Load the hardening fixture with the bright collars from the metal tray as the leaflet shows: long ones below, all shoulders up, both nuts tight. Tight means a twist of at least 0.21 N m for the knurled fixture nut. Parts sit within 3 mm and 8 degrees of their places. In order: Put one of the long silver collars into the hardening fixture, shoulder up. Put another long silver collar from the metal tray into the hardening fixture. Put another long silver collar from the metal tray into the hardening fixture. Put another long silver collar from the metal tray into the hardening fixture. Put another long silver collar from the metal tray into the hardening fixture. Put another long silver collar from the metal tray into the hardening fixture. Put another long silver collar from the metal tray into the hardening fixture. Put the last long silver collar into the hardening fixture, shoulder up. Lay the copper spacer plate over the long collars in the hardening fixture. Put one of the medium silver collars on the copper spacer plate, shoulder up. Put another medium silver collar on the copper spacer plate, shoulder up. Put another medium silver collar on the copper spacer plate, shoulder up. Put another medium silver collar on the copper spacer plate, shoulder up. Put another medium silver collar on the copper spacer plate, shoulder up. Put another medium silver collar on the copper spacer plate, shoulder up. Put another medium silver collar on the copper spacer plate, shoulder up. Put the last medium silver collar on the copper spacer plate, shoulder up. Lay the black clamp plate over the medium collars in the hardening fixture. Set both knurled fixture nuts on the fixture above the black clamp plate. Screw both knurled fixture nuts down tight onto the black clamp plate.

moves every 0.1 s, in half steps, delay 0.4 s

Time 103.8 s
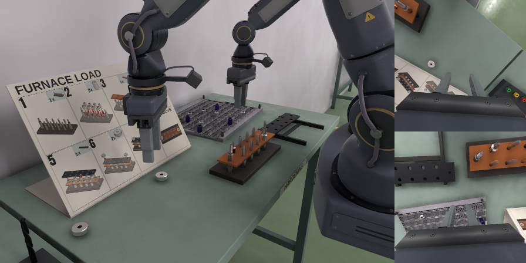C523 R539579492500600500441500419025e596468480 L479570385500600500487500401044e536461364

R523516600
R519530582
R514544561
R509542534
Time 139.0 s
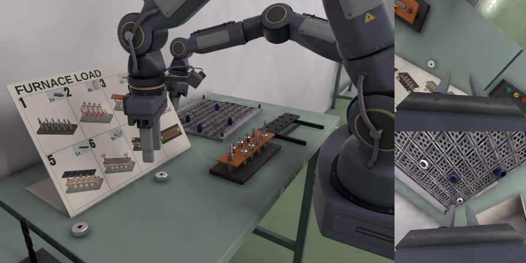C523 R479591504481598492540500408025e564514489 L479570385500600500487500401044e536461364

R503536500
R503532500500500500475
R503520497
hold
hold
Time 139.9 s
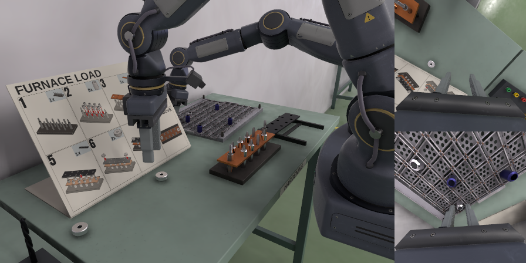C523 R479599504481598491540500408024e562518490 L479570385500600500487500401044e536461364

hold
R501472499
R506444497
R519420483501508501500e526438508
R538414467500516500500
R557430447500526500500
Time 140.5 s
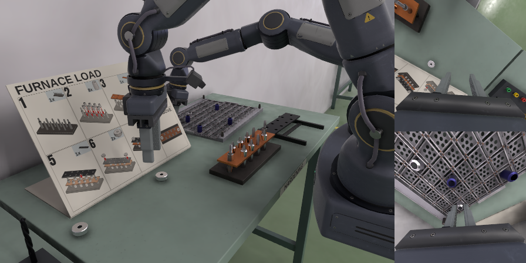C523 R479599504481598492540500408016e562518490 L479570385500600500487500401044e536461364

R574460429499532499500
R585480423499536499500
R586486425499538499500
R586488422500538500500
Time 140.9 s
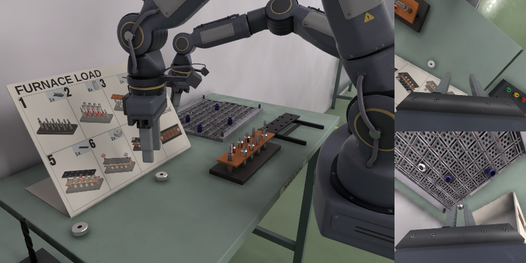C523 R482585501480598493535501406016e568505491 L479570385500600500487500401044e536461364

R583488422500538500500
R588488420499540499500
R586488422499538499500
R588488420499538499500
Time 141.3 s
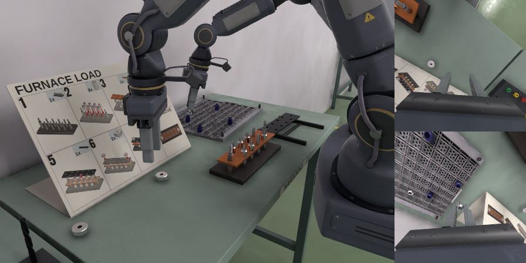C523 R498579485479598498510500400016e580484486 L479570385500600500487500401044e536461364

R586488422499538499500
R583488425499538499500
R585490423500538500500
R581498428500536500500
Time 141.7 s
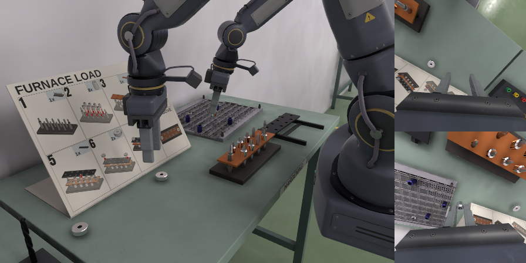C523 R518576467479598505478500402016e591466471 L479570385500600500487500401044e536461364

R571508438500532500500
R546518461500522497500
R521522481499510499500
R508518494
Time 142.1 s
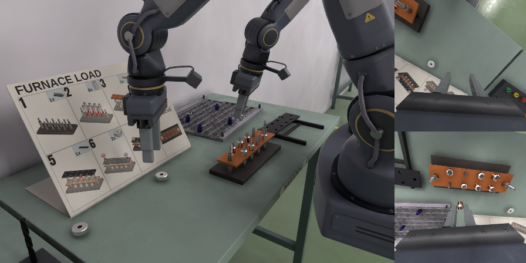C523 R534574453481598510455500410016e597460461 L479570385500600500487500401044e536461364

R504510499e490504502
R503504500e493504504
Re496502501
hold
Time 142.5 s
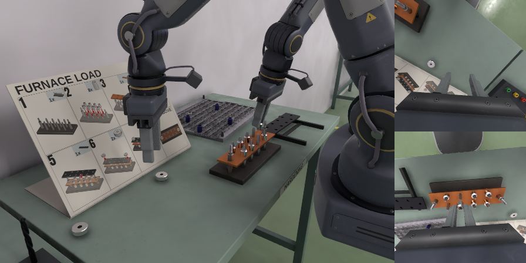C523 R544578443483598513442500419016e597457453 L479570385500600500487500401044e536461364

hold
R500508500
R497518500
R497526500
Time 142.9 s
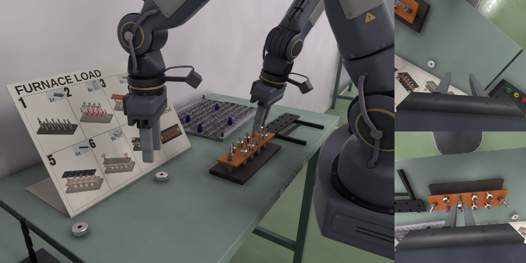C523 R544579443483598512442500419016e596458453 L479570385500600500487500401044e536461364

R500530500
R503530500
R503528500500500500510
R503518500500500500509
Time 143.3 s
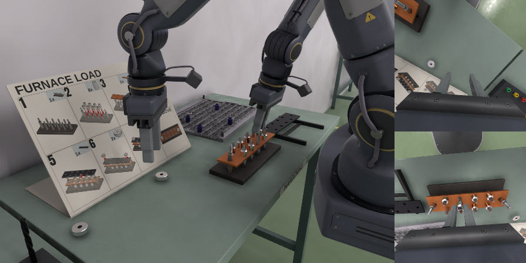C523 R543583443483598512441500419016e593459451 L479570385500600500487500401044e536461364

hold
R501500501
hold
hold
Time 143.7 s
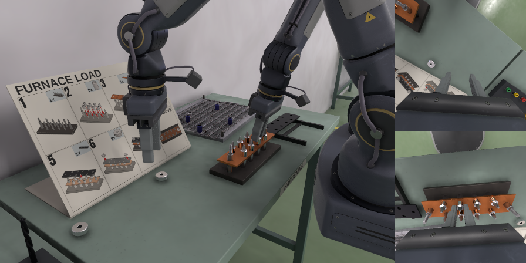C523 R543588443483598512441500419016e587461448 L479570385500600500487500401044e536461364

hold
hold
R501474499
R500446503
R489430523
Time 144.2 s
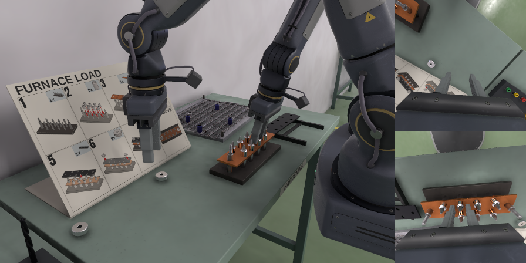C523 R543589443483598512441500419025e587461448 L479570385500600500487500401044e536461364

R477432547
R463458573
R452492590500502497500
R445508597
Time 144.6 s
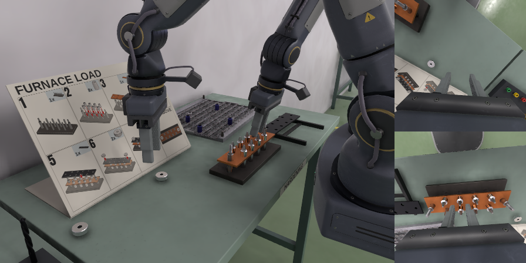C523 R543581444483598512442500419025e592459451 L479570385500600500487500401044e536461364

R445510597499500499500
R448508597499500499500
R447508599499500499500
R447510596
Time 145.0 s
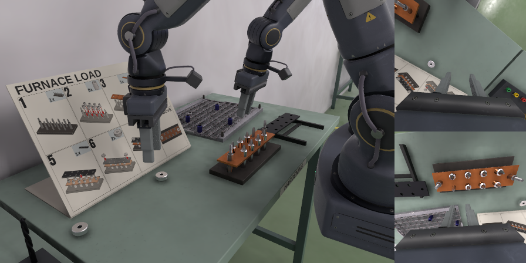C523 R534575460484598512441500419025e597460461 L479570385500600500487500401044e536461364

R447510599500500500500
R448510597
R445508597499500499500
R445508600e464566549
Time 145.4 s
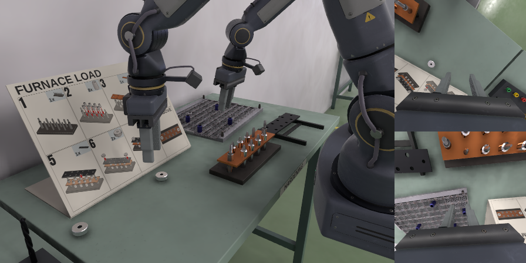C523 R522577481486598510441500419025e590467472 L479570385500600500487500401044e536461364

R445508600e461572546
R447510599500502500500e457578539
R448512592
R454530583500500500500
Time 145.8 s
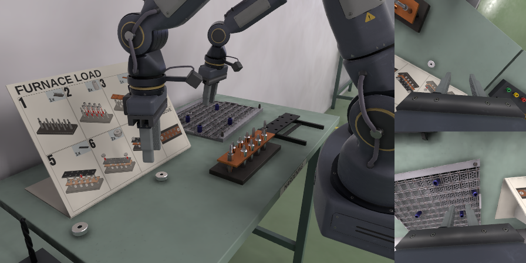C523 R510579502487599509441500419025e583477481 L479570385500600500487500401044e536461364

R463544567500500500500
R480542539
R492530514
R499516501
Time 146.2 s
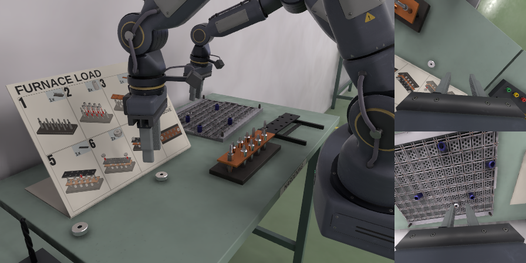C523 R499582523488599509441500420025e575493490 L479570385500600500487500401044e536461364

R501508499
R501502499
hold
hold
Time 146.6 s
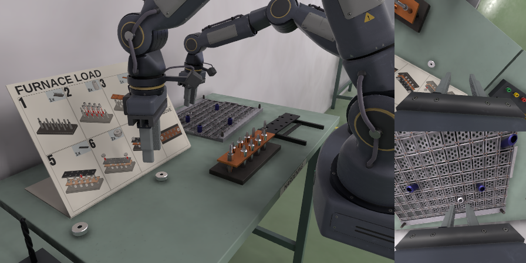C523 R495591530489599508441500420025e569507493 L479570385500600500487500401044e536461364

hold
R501512499
R500528497499498499500
R500536497
R500532497500500500475
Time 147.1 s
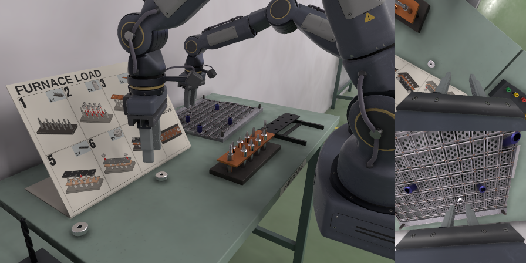C523 R495592530488599508441500420025e569507493 L479570385500600500487500401044e536461364

R501522499
hold
hold
hold
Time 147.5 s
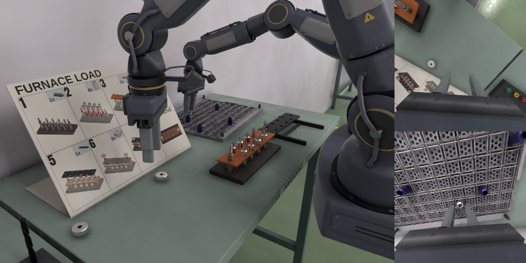C523 R494597530489599508441500419025e567511493 L479570385500600500487500401044e536461364

hold
hold
hold
hold
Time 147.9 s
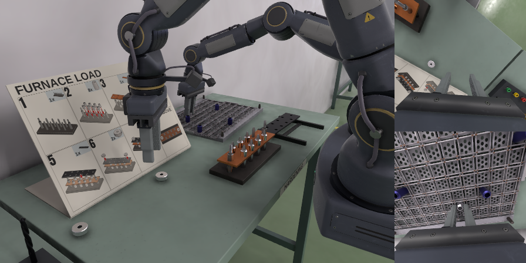C523 R494599530489599508441500419016e567512493 L479570385500600500487500401044e536461364

R501474499
R504446496
R514420480
R527414460
R544432437
R558458417
R563478408
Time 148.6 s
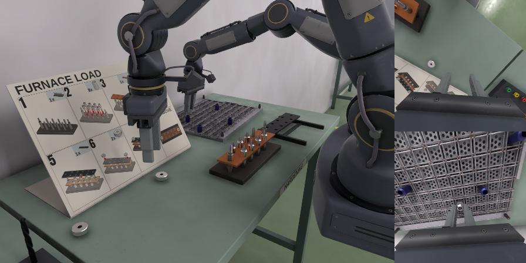C523 R494594530489599508441500419016e568509492 L479570385500600500487500401044e536461364

R565484407
R566486403e542438471
R566488405
R566488405
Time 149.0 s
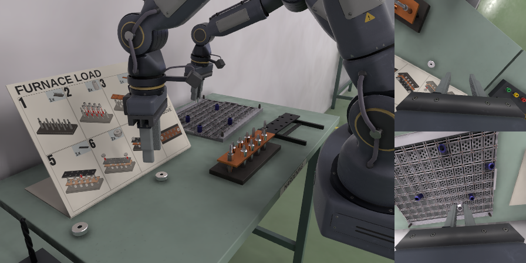C523 R504580515488599508441500419016e579485487 L479570385500600500487500401044e536461364

R565488404
R565486404
R565486407
R565486407
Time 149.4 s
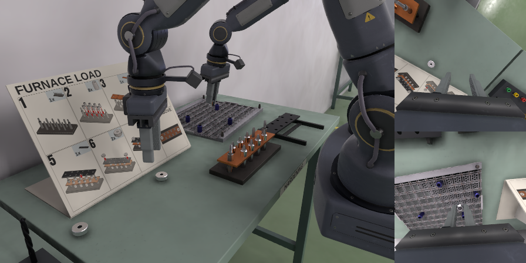C523 R516578498488599508441500419016e586475481 L479570385500600500487500401044e536461364

R563490408
R559500413
R552510425
R534518453
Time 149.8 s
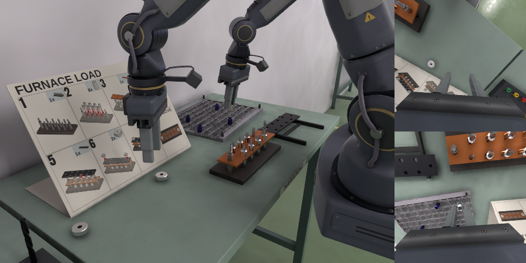C523 R529575477488599508441500419016e595465473 L479570385500600500487500401044e536461364

R518520478
R507516493
R503510497
hold
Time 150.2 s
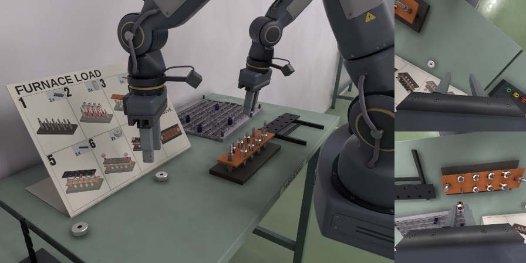C523 R541575460488599508441500419016e600459465 L479570385500600500487500401044e536461364

hold
hold
R500510500
R499520501
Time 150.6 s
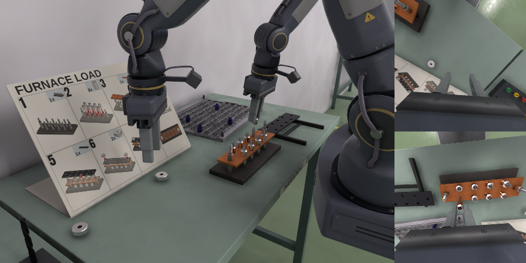C523 R543579457489599508441500419016e598460464 L479570385500600500487500401044e536461364

R500528500501498499500
R501530501
R503532500500500500500
R503528500499500501510
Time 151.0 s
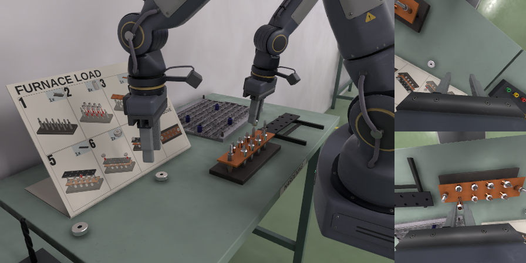C523 R543581457489599508441500419016e596461463 L479570385500600500487500401044e536461364

R503518500
R501508499
hold
hold
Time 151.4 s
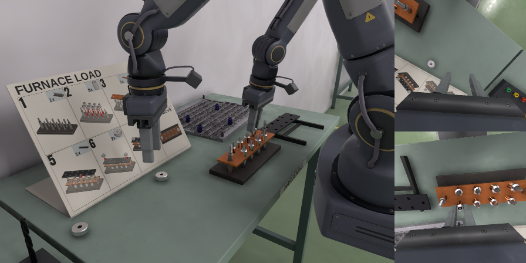C523 R543587457489599508441500419016e591463463 L479570385500600500487500401044e536461364

hold
hold
hold
R503474500 L483506489
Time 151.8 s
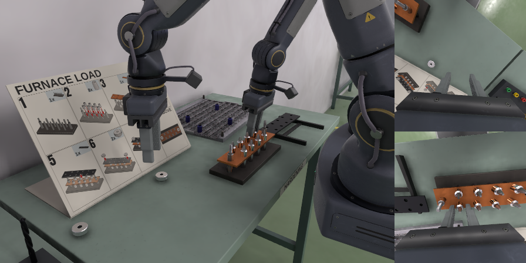C523 R543589457489599508442500419026e589464462 L479570385500600500487500401044e536461364

R504448501 L461514480
R507428507500494500500 L440522467
R512422514501486499506 L423526459499500501500
R520440525500474497500 L411530454
R526470533499466496510 L411532454
R529494536499464496500 L417542459
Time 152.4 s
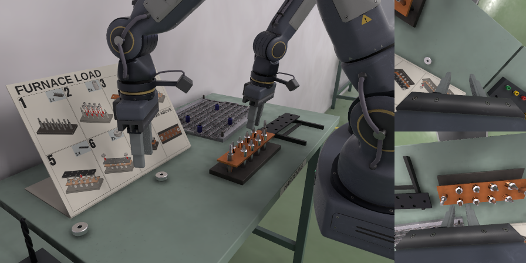C523 R543582457489599508442500419026e594462463 L473572382500600500487500401044e533463364

R530502538499464496504 L424552460
R530506538500464497500 L449562473
R530506538500464497504 L473564485
R530506538500464497500 L491550495
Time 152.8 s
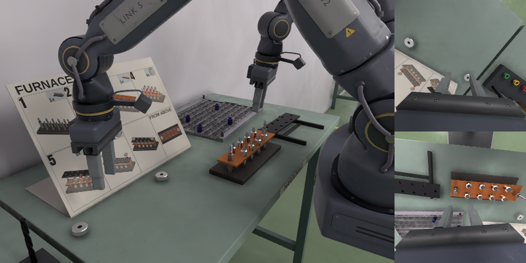C523 R547572463489599505459500409036e607458468 L455579373500600500487500401044e520473365

R529506536499464496504 L499528499
R530506538500464497500 L501512501
R530504538500464497504 L501506501
R530504538501464496500 L503502500
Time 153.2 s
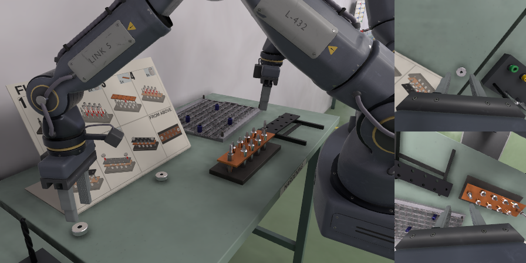C523 R553573471491600502485501401044e613459473 L445592368500600500487500401044e508486364

R530506538501464496505 L501500499500498500500
R530506538501464496500
R530506538501462499504
R530504538501462499500
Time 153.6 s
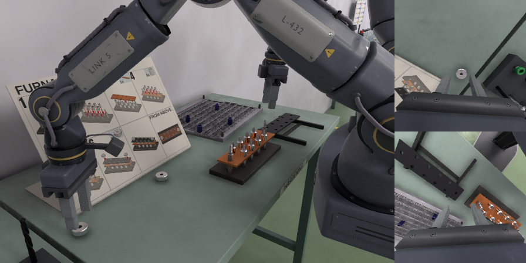C523 R559574479493600499512500401052e618460476 L445595368500600500487500401044e507488365

R530504538503462497504
R529506539503464497500 L503498500
R529512539503464497504
R531520540503464497500
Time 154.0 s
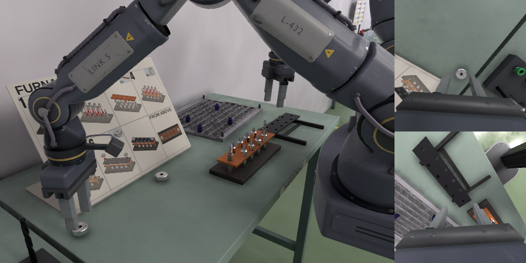C523 R565576487495600498538500408061e621461479 L444595368500600500488500401044e507488365

R529530536503466497503
R525546532503468497500
R520558525503474497500
R513548515501486499500
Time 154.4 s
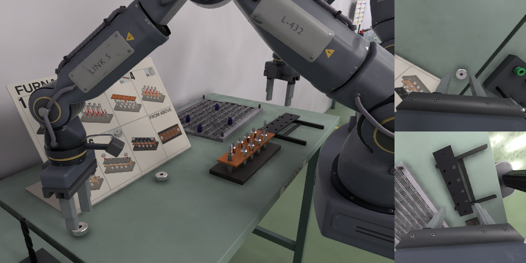C523 R571578495498600499561500421069e624462481 L445595368500600500488500401044e507488365

R506532506
R503516500
R503508500
hold
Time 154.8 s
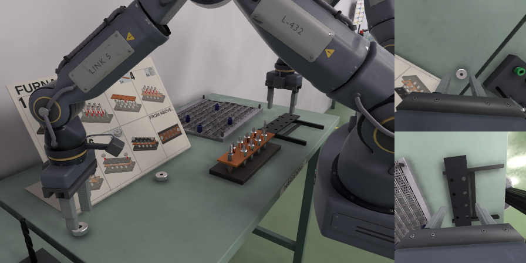C523 R576588501500600500577500436072e621466487 L445595368500600500488500401044e507488365

R501500499
hold
hold
R500516497500498500500
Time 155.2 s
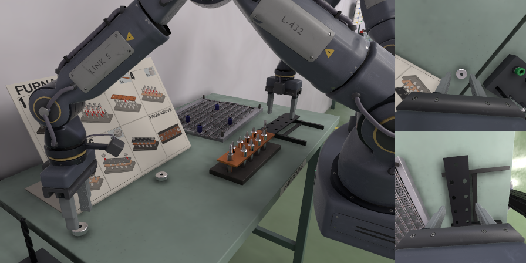C523 R576592502500600500577500436072e618468490 L445595368500600500488500401044e507488365

R500532497e482522522
R500538497
R501536499499500501460
R500522497500498503460
R501508499501500501460
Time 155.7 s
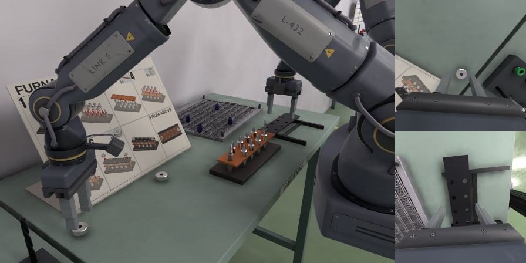C523 R576593502500600500577500436072e617469491 L445595368500600500488500401044e507488365

R501500499
R501500499500500500460
R501500499500500500490
R501500499500500500490
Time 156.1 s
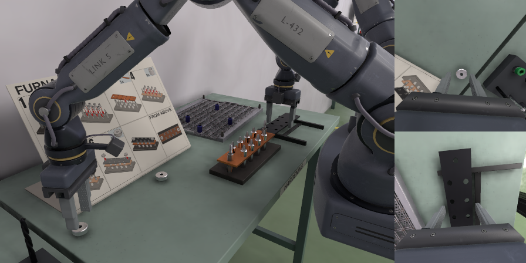C523 R576600502500600500578500437071e614473495 L445595368500600500488500401044e507488365

R501500499500500500490
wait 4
R501474499
R501446499
R497414497
R490396487 L503498497
R468406464500498500500
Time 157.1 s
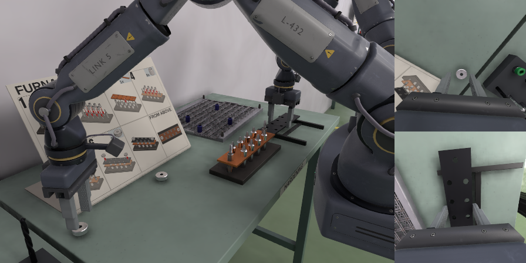C523 R576600501499600500578501437058e613473494 L445595368500600500488500401044e507488365

R446436440
R431468428500498500500
R425486422500498500500
R423496415500496500500
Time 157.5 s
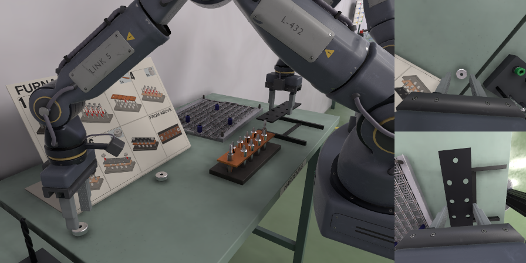C523 R575585500500600500578500437058e623466487 L445595368500600500488500401044e507488365

R428496417
R425496417499496501500
R425496417
R425496417
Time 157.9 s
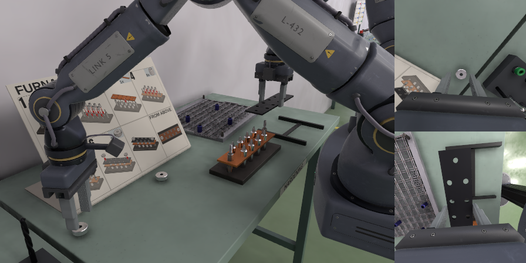C523 R561577486500600500578500438058e617464483 L445595368500600500488500401044e507488365

R426496418500498500500
R432498424500496500500
R439500433
R461502454
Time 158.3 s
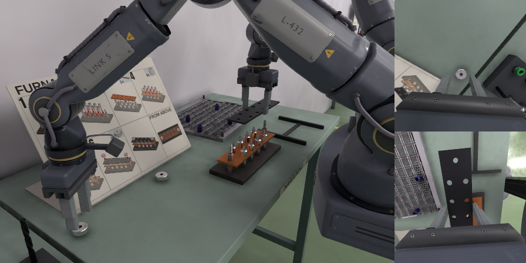C523 R545577469500600500580500440058e602467481 L445595368500600500488500401044e507488365

R478504474
R493504490
R497502497
hold
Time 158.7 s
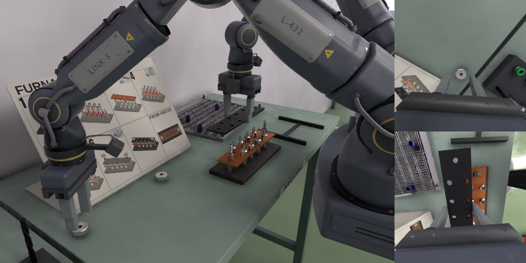C523 R528578451501600500581500441058e585471474 L445595368500600500488500401044e507488365

hold
hold
hold
hold
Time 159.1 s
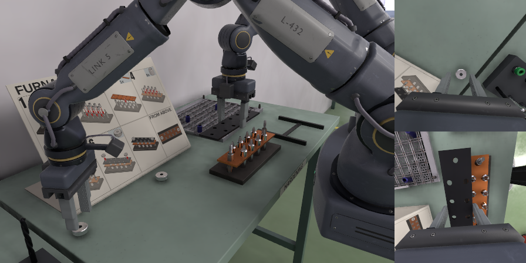C523 R526579449501600500581500441058e583472474 L445595368500600500488500401044e507488365

hold
hold
R504496501
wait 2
R501496501
hold
R504496499
R518496490
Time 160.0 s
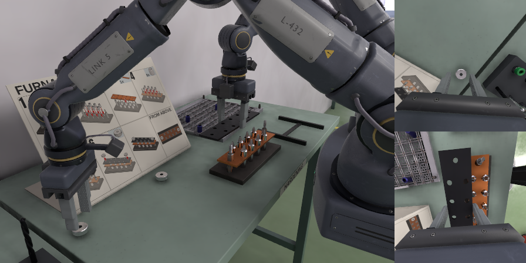C523 R526579449500600500581500441058e583472474 L445595368500600500488500401044e507488365

R533496477
R545496468
R549498464
R540502472
R528508482
